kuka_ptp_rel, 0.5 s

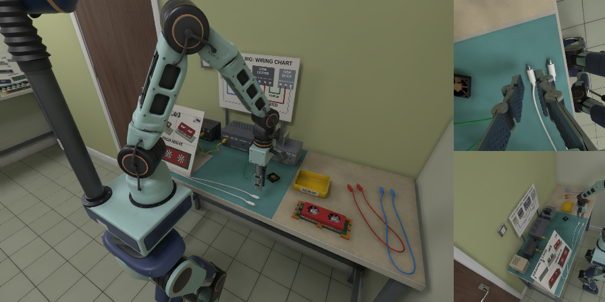R joints 65 21 27 126 -16 35 62, 315 -253 936, 1 -1 -100, -100 -2 -1, 20. Torso joints 382. Base. Camera -301 -499 1527, 70 45 -56, 53 -85 -2

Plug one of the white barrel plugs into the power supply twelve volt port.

PTP_REL {A1 -3.00, A2 2.48, A3 -2.20, A4 1.64, A5 -2.39, A6 -4.01, A7 3.25}
